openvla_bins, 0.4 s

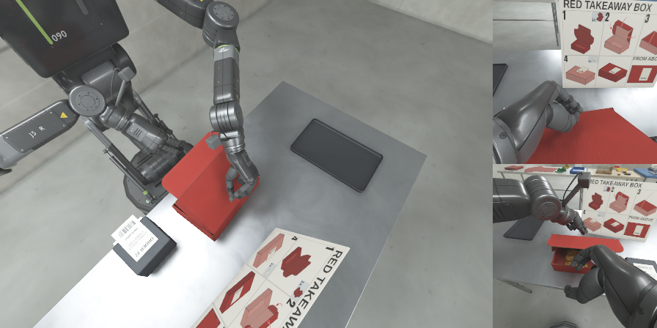R -208 -75 670, 34 3 94, 67 69 -26, 41, tips 15 19 124, 23 75 125, 6 75 125, -10 40 66, -22 39 60. L -39 90 655, -39 78 49, -87 -48 7, 0, tips 12 -43 120, 23 -48 125, 4 -51 126, -10 -41 60, -21 -40 54. Base. Camera 747, 0 -48 -87

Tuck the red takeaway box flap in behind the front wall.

130 131 128 128 128 128 107 128 128 128 128 128 128 128 128 128 128 128 128 128 128 128 124 128 131 128 128 128 0 128 128 128 128 128 128 128 128 128 128 128 129 128 128 128 128 128 128
